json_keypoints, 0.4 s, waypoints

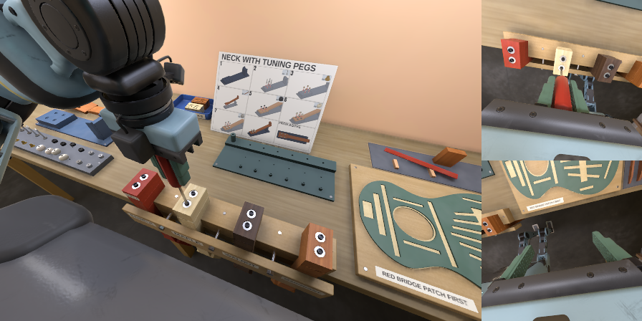R 291 -365 302, 0 0 -100, 0 -100 0, 110. L 320 195 211, 0 0 -100, -6 -100 0, 26. Base. Head 20 48. Camera 188 27 448, 63 23 -74, 34 -94 0
{"right": {"points": [290.2, -365.5, 422.2, 290.5, -300.5, 302.2, 290.6, -430.5, 302.2]}, "left": {"points": [320.6, 194.2, 331.4, 318.7, 171.6, 211.4, 321.6, 217.8, 211.5]}, "base": [0.0, 0.0, 0.000], "head": [0.350, 0.839]}

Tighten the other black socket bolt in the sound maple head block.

{"right": {"points": [290.8, -365.1, 422.3, 291.0, -300.2, 302.3, 291.1, -430.2, 302.3]}, "left": {"points": [320.8, 192.7, 330.4, 314.4, 185.6, 210.4, 326.6, 201.7, 210.5]}, "base": [0.0, -0.2, 0.000], "head": [0.349, 0.839]}
